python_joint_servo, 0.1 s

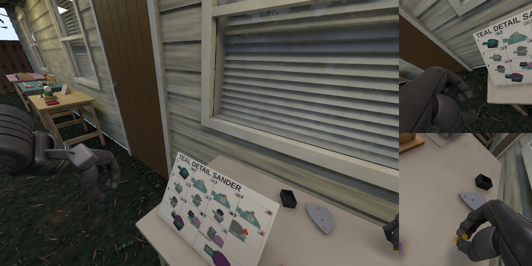R joints 89 87 -107 58 139 -71 -93, 358 -622 86, 1 0 -100, 63 77 0, 2, tips 15 37 124, 23 53 125, 6 56 125, -10 42 57, -22 42 52. L joints 107 67 -73 133 85 -88 56, 371 220 324, 0 0 -100, -98 18 0, 19, tips 15 -30 124, 24 -63 125, 7 -64 125, -10 -41 66, -21 -39 60. Torso joints 295. Base. Camera 103 -2 614, 89 -1 -46, -1 -100 0
right.servo_j([1.555, 1.510, -1.859, 1.017, 2.432, -1.231, -1.625])
right.gripper.move(0.002)
right.move_thumb(0.015, 0.037, 0.124)
right.move_index(0.023, 0.053, 0.125)
right.move_middle(0.006, 0.056, 0.125)
right.move_ring(-0.010, 0.042, 0.057)
right.move_little(-0.022, 0.042, 0.052)
left.servo_j([1.874, 1.174, -1.274, 2.319, 1.475, -1.534, 0.976])
left.gripper.move(0.019)
left.move_thumb(0.015, -0.030, 0.124)
left.move_index(0.024, -0.063, 0.125)
left.move_middle(0.007, -0.064, 0.125)
left.move_ring(-0.010, -0.041, 0.066)
left.move_little(-0.021, -0.039, 0.060)
torso.move(0.295)
base.move(0.000, 0.000, 0.000)

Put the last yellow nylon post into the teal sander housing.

right.servo_j([1.610, 1.588, -1.799, 1.189, 2.322, -1.337, -1.608])
right.gripper.move(0.000)
right.move_thumb(0.015, 0.049, 0.120)
right.move_index(0.023, 0.048, 0.123)
right.move_middle(0.006, 0.049, 0.122)
right.move_little(-0.021, 0.041, 0.052)
left.move_thumb(0.015, -0.029, 0.124)
left.move_index(0.024, -0.064, 0.126)
left.move_little(-0.021, -0.039, 0.059)
